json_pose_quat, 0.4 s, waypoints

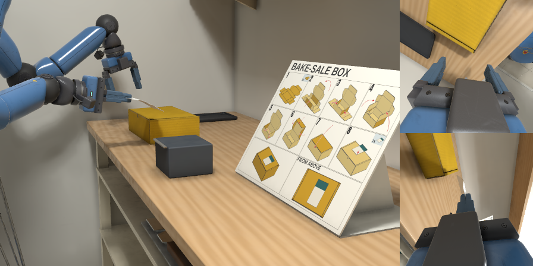R 410 -175 1015, 97 -19 -17, 17 -4 99, 0. L 587 103 999, 24 -6 -97, -97 2 -24, 94. Base. Camera -344 -1370 1196, 64 74 -20, 76 -65 -1
{"right": {"position": [0.410, -0.175, 1.015], "rotation": [0.497, 0.592, 0.485, 0.409], "gripper": 0.000}, "left": {"position": [0.587, 0.103, 0.999], "rotation": [0.064, -0.692, 0.710, -0.108], "gripper": 0.094}, "base": [0.000, 0.000, 0.000]}

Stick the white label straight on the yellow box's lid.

{"right": {"position": [0.485, -0.120, 1.003], "rotation": [0.506, 0.603, 0.471, 0.398]}, "left": {"position": [0.608, 0.087, 1.001], "rotation": [0.005, -0.782, 0.610, -0.124], "gripper": 0.044}}
